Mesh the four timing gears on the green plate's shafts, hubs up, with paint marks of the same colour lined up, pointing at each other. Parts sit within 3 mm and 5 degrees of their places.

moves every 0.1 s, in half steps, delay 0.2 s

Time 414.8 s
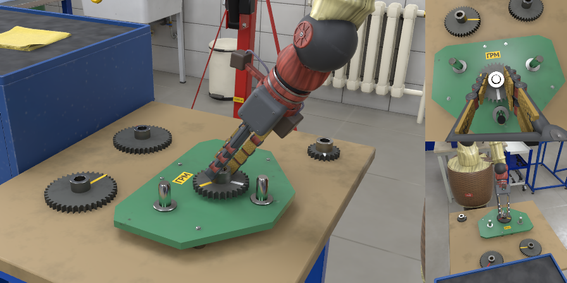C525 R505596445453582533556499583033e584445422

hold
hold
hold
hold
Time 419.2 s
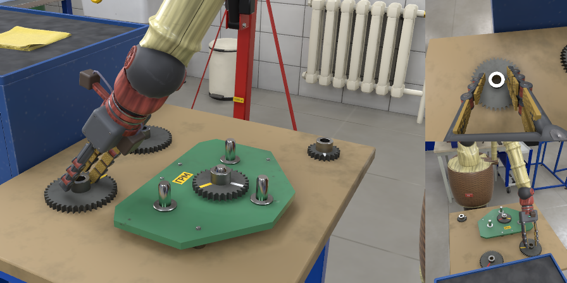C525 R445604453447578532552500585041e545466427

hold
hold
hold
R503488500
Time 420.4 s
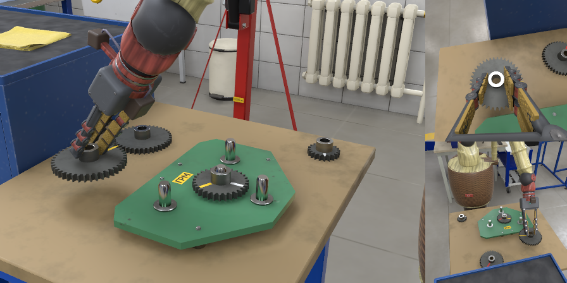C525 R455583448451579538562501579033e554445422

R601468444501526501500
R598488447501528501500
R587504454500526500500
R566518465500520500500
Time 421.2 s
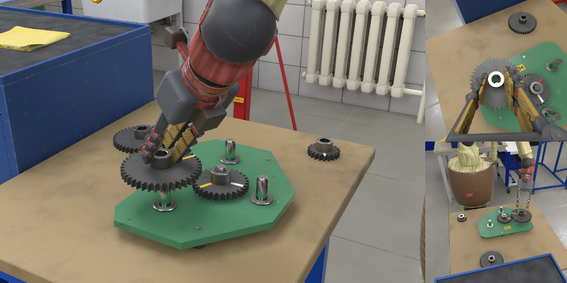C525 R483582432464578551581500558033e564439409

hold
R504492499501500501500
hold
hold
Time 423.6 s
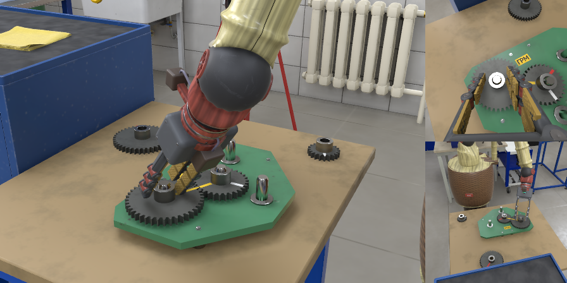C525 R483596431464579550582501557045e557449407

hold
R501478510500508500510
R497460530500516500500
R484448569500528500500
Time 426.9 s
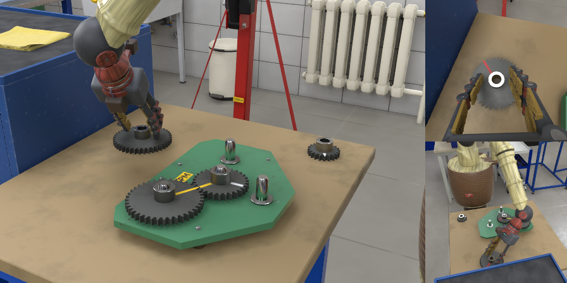C525 R464605507513579560598500479055e531478446

R504494499
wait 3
R503496500500500500460
R503496500500500500460
R503496500500500500460
hold
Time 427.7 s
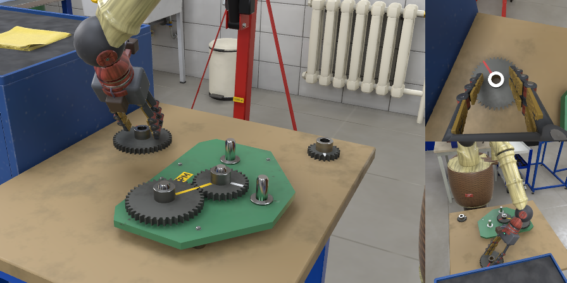C525 R465604506513579560598499479055e531477446

R503496500501500501460
R503496500501500501460
R503496500500500500467
hold
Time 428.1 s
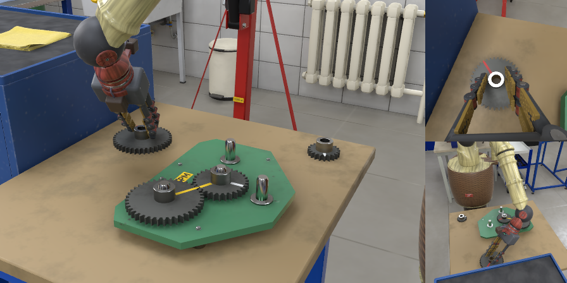C525 R465604506513579560598500479033e531477446

hold
hold
R503494500
R503488500499494501500
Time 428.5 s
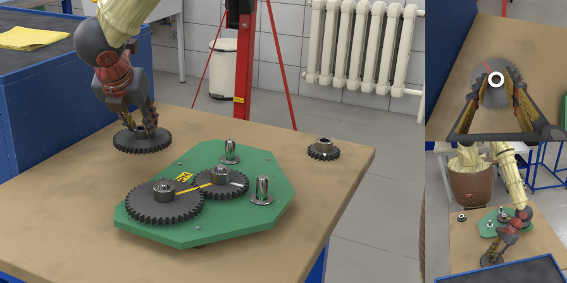C525 R465604506513579560598500479033e531478446

R504478499499486501500
R506466497500478500500
R506452497501472501500
R507450493501464501500
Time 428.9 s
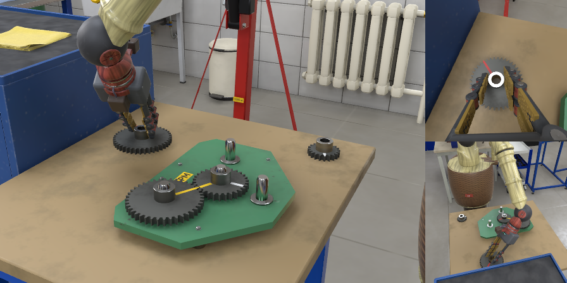C525 R465604507510580560599500484032e533475446

R513446491500460500500
R516450488499458499500
R515454489499458499500
R518464490500458500500
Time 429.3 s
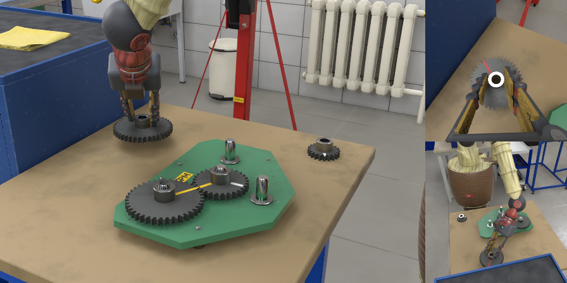C525 R466597506495579561600501508032e540463445

R519466491500456500500
R522468488499456499500
R521468487500458497500
R522470486501458499500
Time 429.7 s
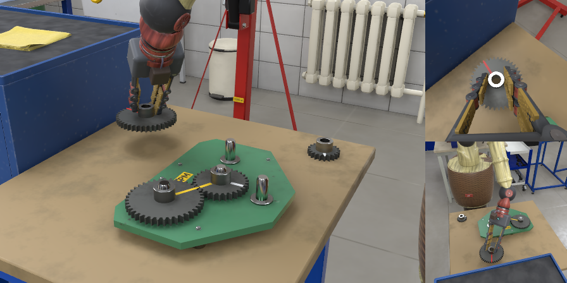C525 R469590504476580556592501538032e550453446

R522472486500458500500
R525474486499460499500
R525474486499460499500
R525476486500458500500
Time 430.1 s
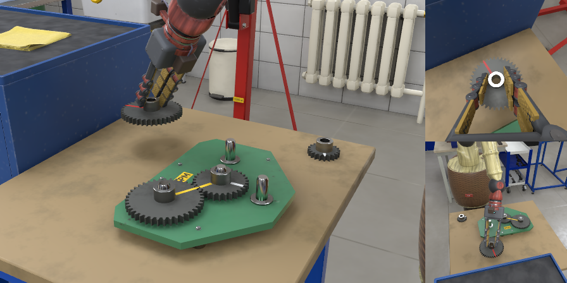C525 R472586501462580546576500564032e560446447

R525476486500458500500
R528478486501460501500
R526478484501460501500
R528480483501458501500
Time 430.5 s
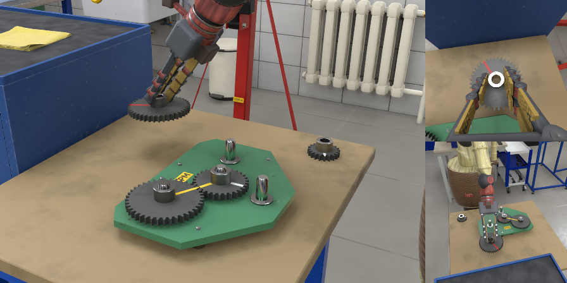C525 R477582498450581530551500586032e576446447

R528478483500458500500
R529480485499458501500
R529482482500458503500e529516509
R531482480501458504500e519506512
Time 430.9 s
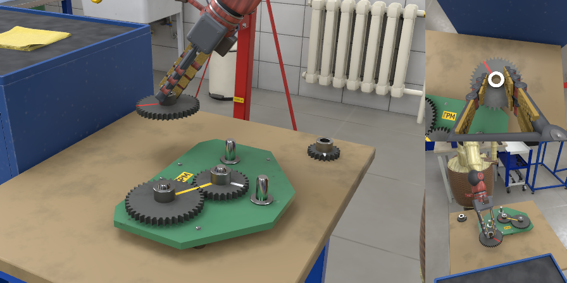C525 R481580495444581516527500596032e586450446

R532482479500458503500e508498517
R532482479500456503500e499494523
R534484478500456503500
R537486475500456503500
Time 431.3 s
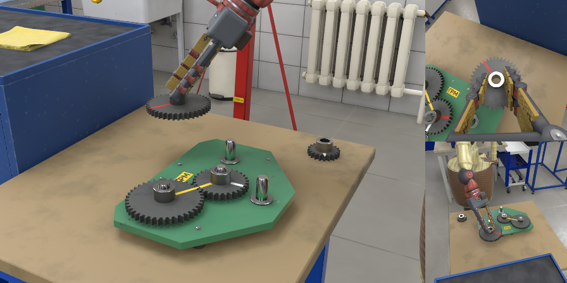C525 R487578491441580498497500600032e592451447

R540490472500458503500
R543490470500456503500
R544492468499456501500
R547496466499456501500
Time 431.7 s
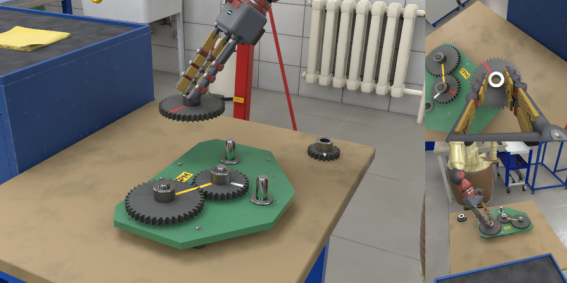C525 R494577485443580480466500594032e594450450

R551500464499458501500
R553506460499462501500
R552512462499468501500
R540518469499478501500
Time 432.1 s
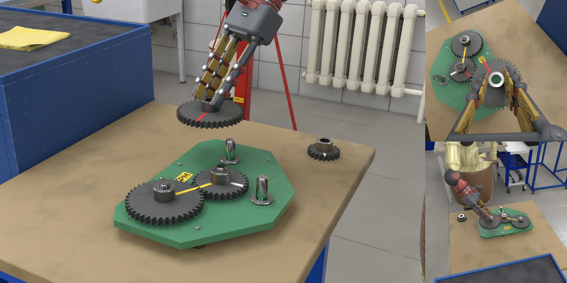C525 R503577479452580463439500579032e595451452

R525520483499486501500
R513512494
hold
hold
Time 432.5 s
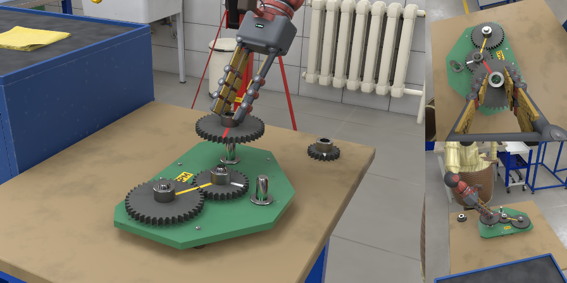C525 R511583472459579455426500567032e594453454

R504490499
hold
Re482490516
hold
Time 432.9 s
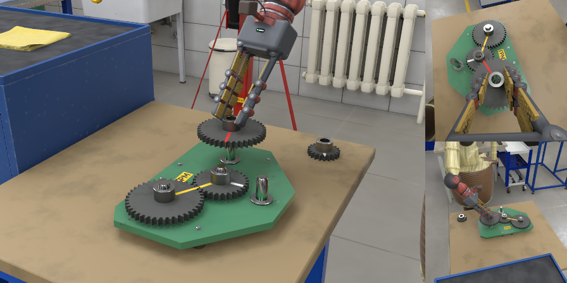C525 R511583472459579455426500567032e594453454

Re485494513
R504492502
R503496503501498501500
R501500507503498500500
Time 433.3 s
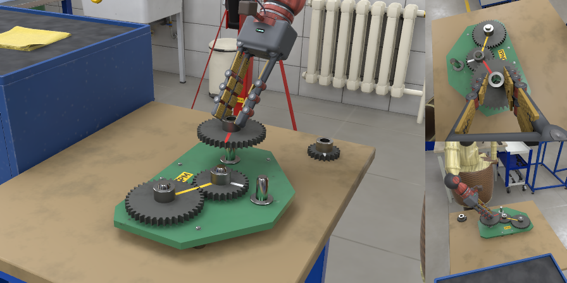C525 R511583472459579455426500567032e593452455

R500502506
R501500504
R504500502
R504504502
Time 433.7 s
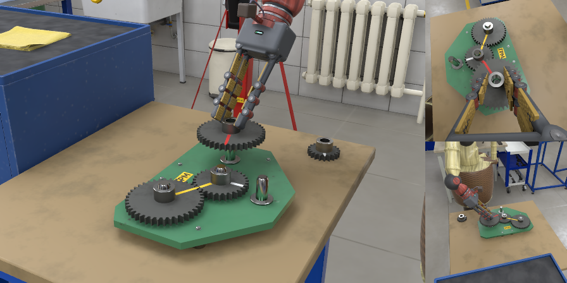C525 R511585473460580455425500566032e592453455

R504510502
R503516500
R503520500
R504520502
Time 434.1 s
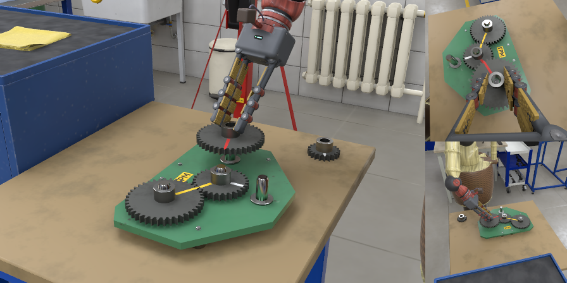C525 R510587473460580455425499566032e591454456

R504516502
R504514502
R504512502
R504510502
